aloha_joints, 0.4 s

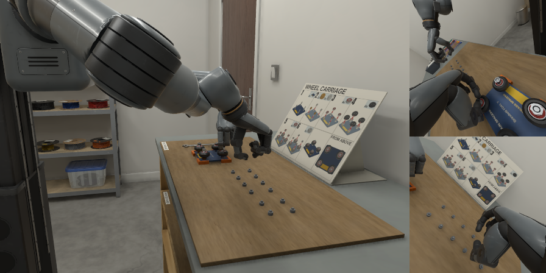R joints 39 60 -70 124 20 -63 73, 509 -110 999, 0 0 -100, 98 19 0, 8, tips 17 29 108, 25 64 109, 6 43 75, -13 40 66. L joints 33 53 -45 99 93 -69 -66, 504 160 951, 1 0 -100, 18 98 1, 1, tips 16 -33 108, 25 -56 109, 6 -45 63, -13 -42 57. Torso joints 809. Base. Camera 243 -835 1243, 19 95 -23, 98 -19 0
[0.576, 0.927, -0.781, 1.720, 1.630, -1.197, -1.155, 0.01, 0.016, -0.033, 0.108, 0.025, -0.056, 0.109, 0.006, -0.045, 0.063, -0.013, -0.042, 0.057, 0.672, 1.055, -1.213, 2.160, 0.353, -1.103, 1.270, 0.09, 0.017, 0.029, 0.108, 0.025, 0.064, 0.109, 0.006, 0.043, 0.075, -0.013, 0.040, 0.066, 0.809, 0.000, 0.000, 0.000]

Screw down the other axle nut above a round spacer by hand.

[0.700, 0.825, -0.834, 1.555, 1.707, -1.444, -1.513, 0.01, 0.016, -0.032, 0.108, 0.025, -0.057, 0.109, 0.006, -0.045, 0.063, -0.014, -0.041, 0.057, 0.673, 1.054, -1.213, 2.160, 0.354, -1.104, 1.270, 0.09, 0.017, 0.028, 0.108, 0.025, 0.064, 0.109, 0.006, 0.043, 0.075, -0.013, 0.040, 0.067, 0.809, 0.000, 0.000, 0.000]
